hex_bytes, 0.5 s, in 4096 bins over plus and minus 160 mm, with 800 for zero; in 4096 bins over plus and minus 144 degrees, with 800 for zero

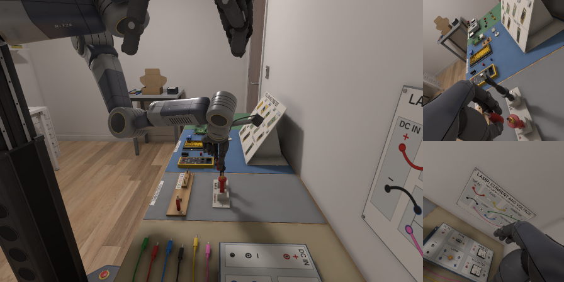R -31 -8 257, 0 100 0, 99 0 -12, 96, tips 15 -12 123, 21 106 124, 4 106 125, -13 107 122, -28 104 102. L 26 338 632, 0 100 0, 12 0 -99, 9, tips 15 -33 124, 24 -57 126, 6 -59 125, -10 -43 56, -22 -42 51. Base. Camera 482, 0 38 93, 100 0 0

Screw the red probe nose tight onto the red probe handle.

7FF7FD7FF80080080000080080080080080080080080080080080080080080080086080E7C78007FF7B3FFF800800800800800800800800800800800800800800800800800800
